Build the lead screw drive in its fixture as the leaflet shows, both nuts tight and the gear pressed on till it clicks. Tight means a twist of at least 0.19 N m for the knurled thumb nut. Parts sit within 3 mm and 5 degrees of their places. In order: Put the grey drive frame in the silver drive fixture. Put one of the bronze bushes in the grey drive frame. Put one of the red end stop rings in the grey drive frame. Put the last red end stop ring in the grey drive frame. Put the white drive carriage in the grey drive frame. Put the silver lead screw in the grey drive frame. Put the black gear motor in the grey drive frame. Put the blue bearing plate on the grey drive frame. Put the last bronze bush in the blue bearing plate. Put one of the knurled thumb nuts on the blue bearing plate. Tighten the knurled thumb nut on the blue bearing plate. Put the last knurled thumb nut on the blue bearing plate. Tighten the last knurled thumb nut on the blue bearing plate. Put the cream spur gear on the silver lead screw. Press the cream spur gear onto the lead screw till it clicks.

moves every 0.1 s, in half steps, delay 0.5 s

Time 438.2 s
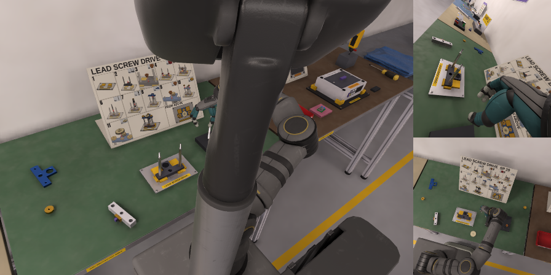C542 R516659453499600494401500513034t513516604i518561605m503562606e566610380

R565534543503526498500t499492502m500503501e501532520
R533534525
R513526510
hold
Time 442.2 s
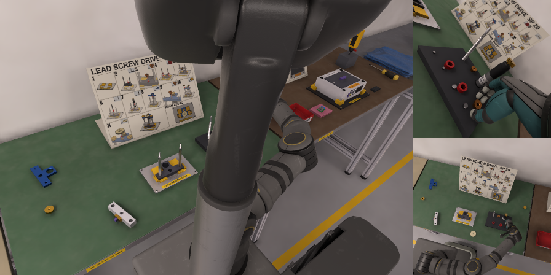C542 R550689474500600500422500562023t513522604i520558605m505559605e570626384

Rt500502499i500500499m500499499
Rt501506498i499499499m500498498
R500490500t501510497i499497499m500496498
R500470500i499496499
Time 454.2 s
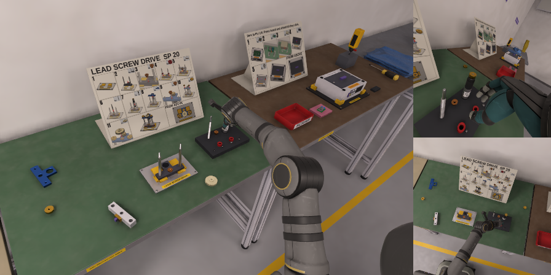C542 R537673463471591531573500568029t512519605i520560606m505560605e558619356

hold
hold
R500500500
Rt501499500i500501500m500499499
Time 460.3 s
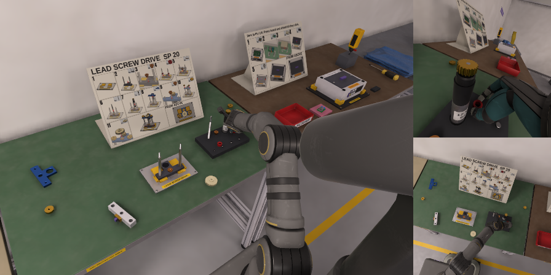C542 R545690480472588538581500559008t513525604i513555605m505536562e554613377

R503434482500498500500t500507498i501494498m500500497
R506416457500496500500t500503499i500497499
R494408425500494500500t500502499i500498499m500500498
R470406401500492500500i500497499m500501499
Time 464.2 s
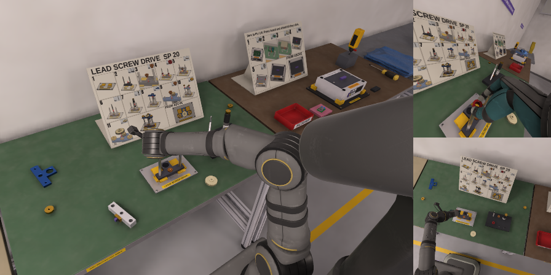C542 R477661414463588529562500578006t514526604i513554605m505537556e544593344

R501538502
R501548502
R501558502
R501568502
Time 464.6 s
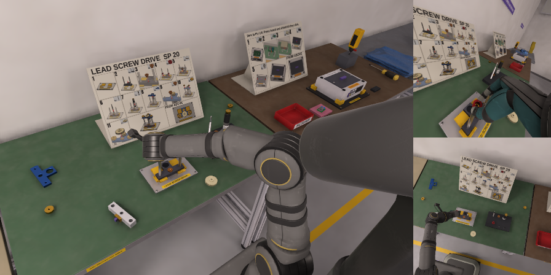C542 R477665414463588529562500578006t514526604i513554605m505537556e543594345

R501570502
R501572502
R500570500
R500558500
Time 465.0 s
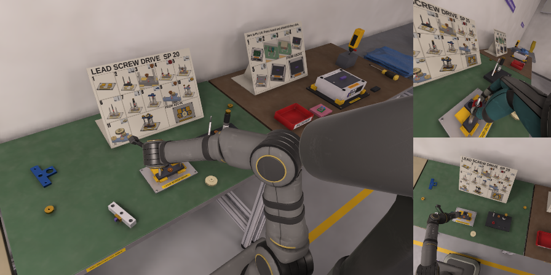C542 R477672414464588529562500578006t514526604i513554605m505537556e541595348

R500544500
R501526502
R503514500
hold
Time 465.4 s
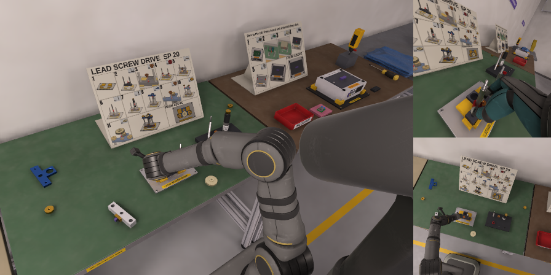C542 R477684414464588529562500578007t514526604i513554605m505537556e538598352

hold
hold
Rt499503499i500497499
R503494500t500501500i500499500
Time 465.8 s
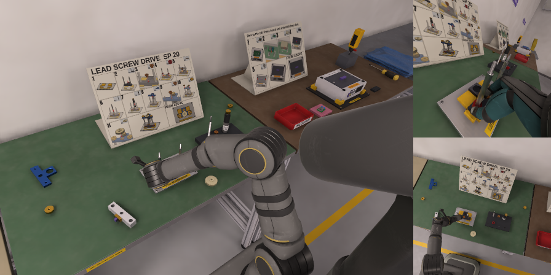C542 R477689414463588529562500578006t514526604i513554605m505537556e536600355

R512472493t500499500i500501500
R526444484500498500500t500499500i500501500
R547414485500492500500t500498500i500502500
R566402496500484500500t500495500i500505500m500500501
R591410530500474500500i500504500m500499503
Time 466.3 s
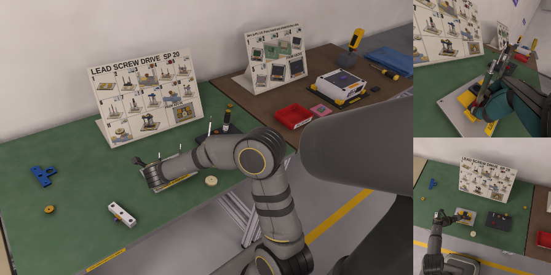C542 R477689414463588529562500578007t514526604i513554605m505537556e536600355

R607430563500464500500t499497500i500502500m500499504
R610458586500458500500t499497500i500502500m500500505
R604478596500454500500
R592492593500456500500m500500502
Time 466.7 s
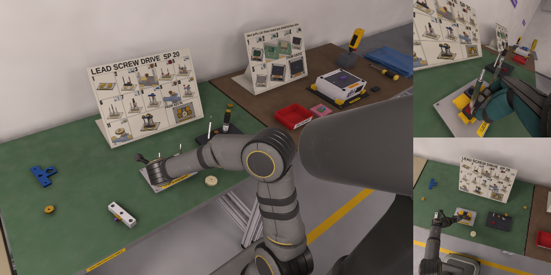C542 R481681412463588529561500580010t514524604i513556605m505537556e543594345

R581500589500460500500m500500501
R572506584502462499500e532510556
R566508580503464500500
R573516588503462500500
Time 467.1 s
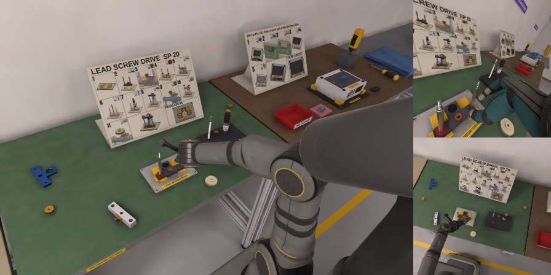C542 R497670421458588520544500590015t513520604i513559605m505536561e551591335

R586524605501456502500
R593538613502456503500
R587552610502460503500
R569560583504470502500
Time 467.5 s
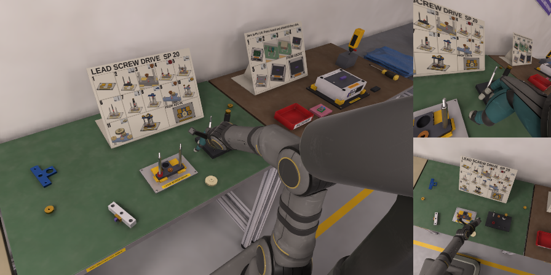C542 R510671434455589510523501597017t513519604i513560605m505537562e555592342

R544564552503480500500
R523550525
R509530511
hold
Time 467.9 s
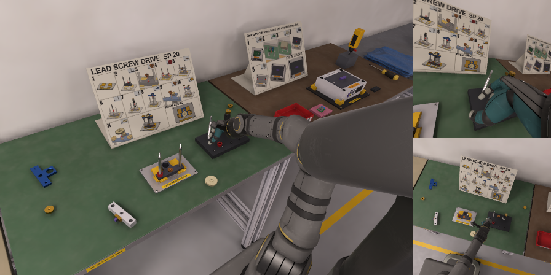C542 R522675450453588499500501600017t513519604i513560605m505537562e575603361

hold
R500502500
hold
hold
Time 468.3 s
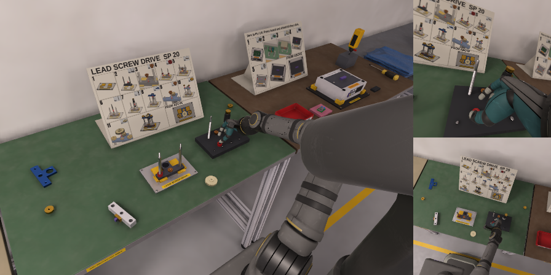C542 R530684458453588495489500599017t513519604i513560605m505537562e583612368

hold
R499500498
hold
hold
hold
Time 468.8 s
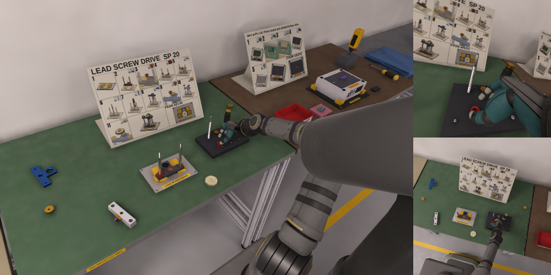C542 R530685459453588495489500599017t513519604i513560605m505537562e583613369

R497504500499498498500
R497512500
R497524500
R498530501t500503500i500498500
R498526501t500504500i500496500
R500518500t500505500
Rt500504500i500496500
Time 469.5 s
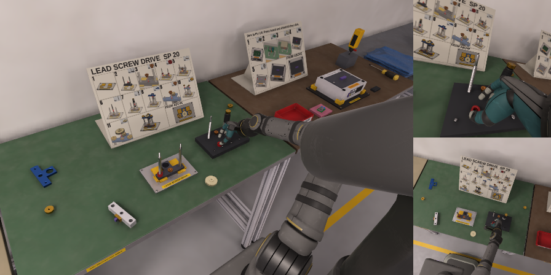C542 R530686458454588494488500599017t513519604i513560605m505537562e583613369

R500504500t500504500i500496500
R500502500t500501500i500499500
Rt500505499i500495499m500500499
Rt500507498i501493498m500500497
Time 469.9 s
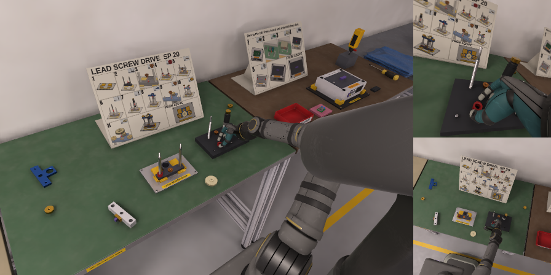C542 R529690458454588494488500599012t513522604i513557605m505537562e583615371

Rt500504499i501496499
Ri500497499m500500497
Rm500500497
R497484500500498500500
R496454498500496500500
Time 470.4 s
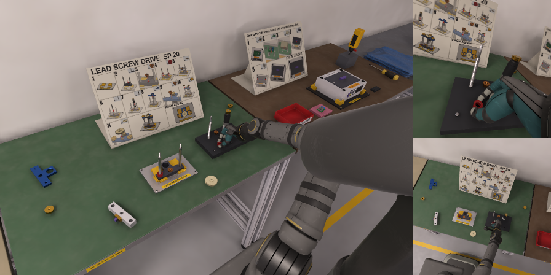C542 R530690458454588494488500599007t513526604i513554605m505537561e584615371

R485418491500490500500
R471390477500482500500
R450378460500472500500
R431382442500464500500t500504499i501496499
